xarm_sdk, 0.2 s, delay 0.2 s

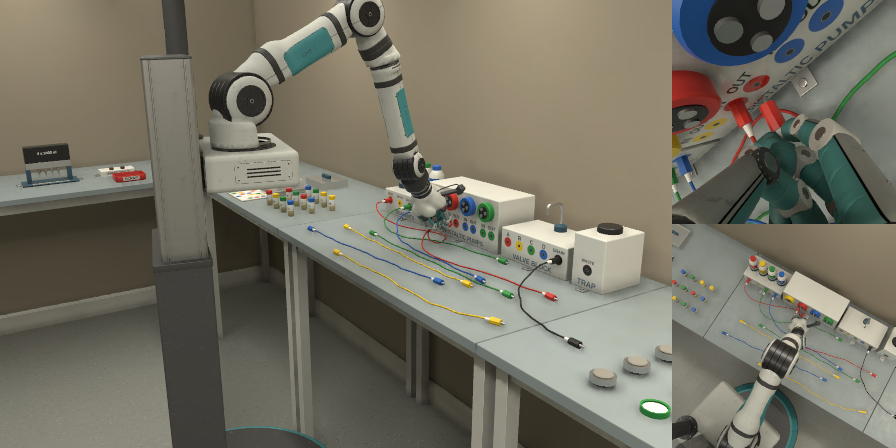R 636 202 55, 53 35 -77, -82 -2 -57, 20, tips 0 31 93, 9 -2 147, -4 -9 128, 7 -12 111, -9 -2 147. Base. Camera -125 -1477 578, 25 93 -27, 96 -27 -3
arm.set_servo_cartesian([636.1, 202.2, 55.4, -143.6, 16.0, -77.0])
arm.set_gripper_position(109)
arm.move_thumb(0.0, 30.8, 93.0)
arm.move_index(9.1, -2.2, 147.4)
arm.move_middle(-3.7, -8.8, 128.4)
arm.move_ring(7.1, -12.1, 110.5)
arm.move_little(-9.2, -2.2, 147.4)
base.move(0.0, 0.0, 0.0)

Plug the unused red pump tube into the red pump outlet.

arm.set_servo_cartesian([638.5, 201.9, 56.0, -143.8, 15.9, -77.1])
arm.set_gripper_position(130)
arm.move_thumb(0.0, 28.2, 99.7)
arm.move_index(2.2, -1.5, 143.6)
arm.move_middle(-8.9, -12.3, 121.5)
arm.move_ring(10.2, -14.1, 103.4)
arm.move_little(-2.2, -1.6, 143.6)
